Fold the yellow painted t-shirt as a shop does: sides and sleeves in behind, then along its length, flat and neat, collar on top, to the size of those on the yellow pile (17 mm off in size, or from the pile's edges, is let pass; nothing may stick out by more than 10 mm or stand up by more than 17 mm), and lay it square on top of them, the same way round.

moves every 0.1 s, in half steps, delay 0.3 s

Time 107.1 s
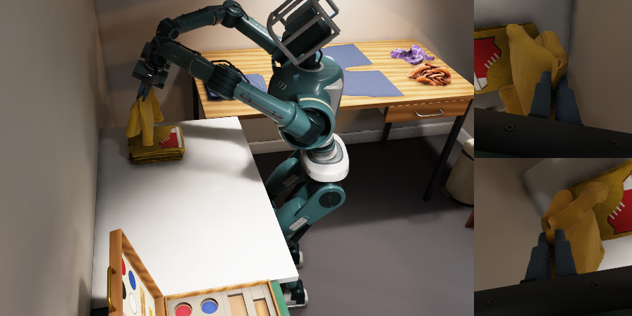C539 R419707618457590500590543499007e497660669 L419705582457590500410457501007e494656528

R465502496500490510500 L477502498499488508500
R465502496499490508500 L477502496499490508500
R467502496499490508500 L479502496499492508500
R467502498499492508500 L477504498499492508500e499502516
R469502497499492508500 L477504498499492508500e499500518
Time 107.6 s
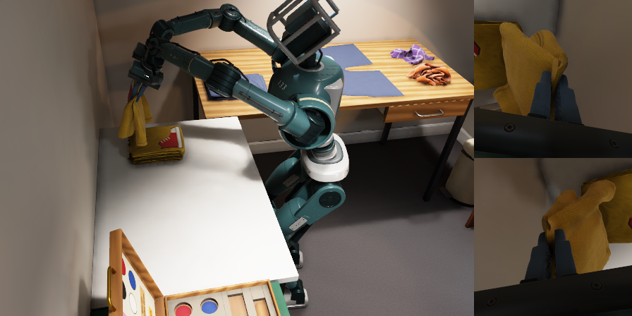C539 R409707616450587495586550509007e494664667 L413705581450587495414450491007e493657531

R471502495499494508500 L479500497499494508500
R473502495499496506500 L481502495499494508500
R475504496499496506500 L481502495499494506500
R475504498499496506500 L479504496497496507500
R479502497499496506500 L481504497497498507500
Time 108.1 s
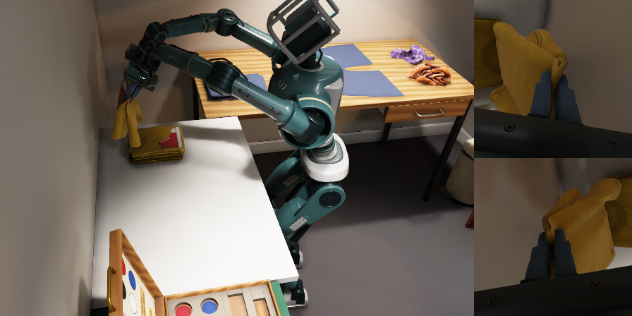C539 R401708615445583491582556514007e492668664 L407706580445583491418444486007e492658535

R481502495499496506500 L485502496499498504500
R483502495 L485500496501496504500
R483500497499498504500 L487500496501498504500
R487502498 L489502498499498504500
R489502498 L491502497
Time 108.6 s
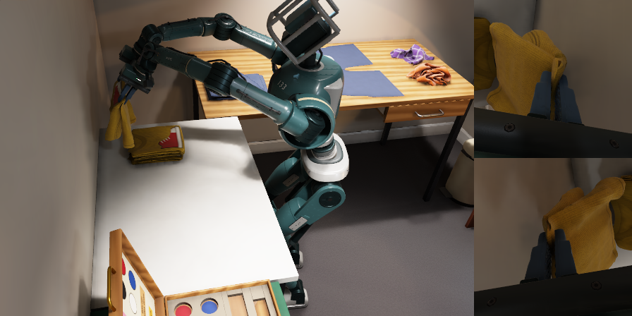C539 R395709614441580488578560516007e490671661 L402707579441580488421440484007e491660538

R494500499500500502500 L494502499
hold
hold
hold
hold
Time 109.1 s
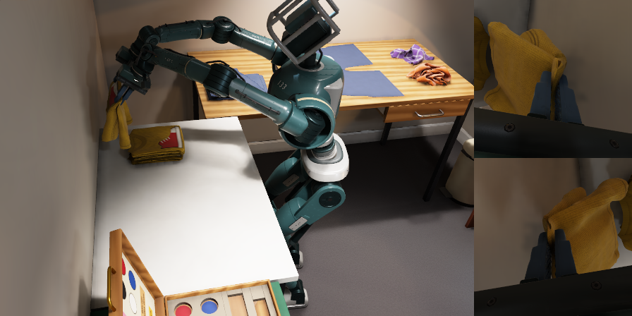C539 R392710613440579487577561517007e489672660 L400707578440579487423439483007e491662539

R500500500
L500498500
hold
hold
hold
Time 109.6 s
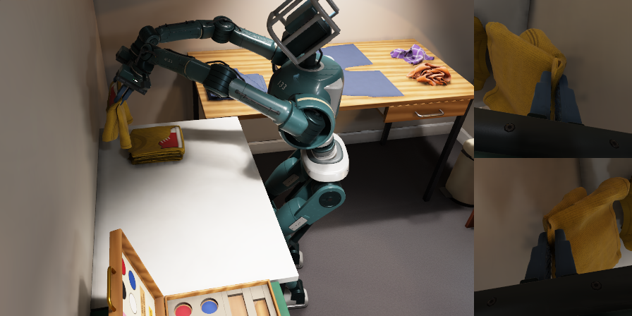C539 R392710614440579487577561517007e489672660 L400707578440579487423439484007e491662539

hold
hold
hold
hold
hold
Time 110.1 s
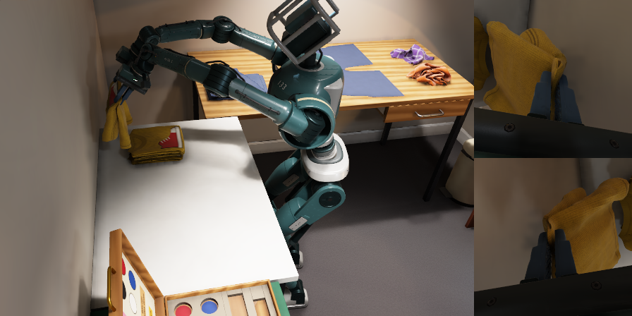C539 R392710614440579487577562517007e489672660 L400707578440579487423439483007e491662539

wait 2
R498500498 L498502498500500502500
R496502499500500502500 L497504496
R493506497 L495506495501500504500
R491508497498500502500 L493508497
R491508497499498504500e500500498 L491508497
R491510497 L491510497498498502500
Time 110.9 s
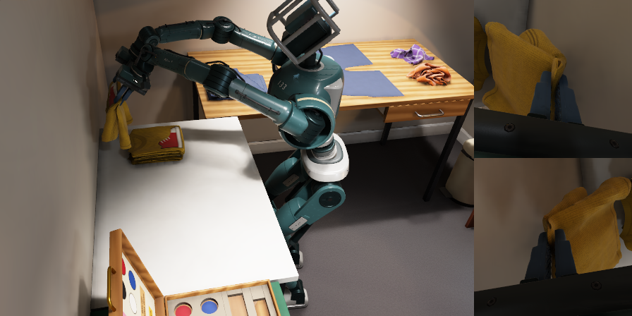C539 R391710613439578487577562516007e489673659 L399708578439578487424437483007e490662538

R493510497501500504500 L493512497499500504500
R491512497 L493512497499500504500e494512491
R491514497499500504500 L493514495501500504500
R493516497 L493516497
R496518499 L495516497499498504500
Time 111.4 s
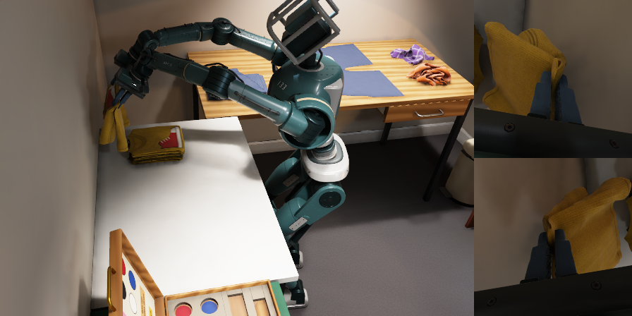C539 R389713613437577487575564517007e489674658 L397711577437576486425435484007e489664537

R498518498501500504500 L498520498
R498522498 L498522498498500502500
R498522500498500502500 L498522498
R500518500 L500518500500500502500
R506514501 L504514501
